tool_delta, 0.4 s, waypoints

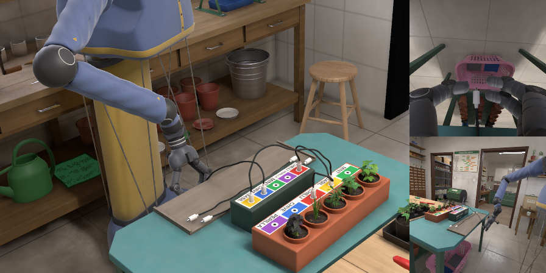R -114 1173 1759, 25 93 -28, 76 -1 66, 30, tips 0 -28 159, 15 25 160, -15 26 160. Base. Camera 1878, -3 47 88, 100 7 0

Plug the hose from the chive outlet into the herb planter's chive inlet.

R453499506495497499501t500500500i500500500m500500501
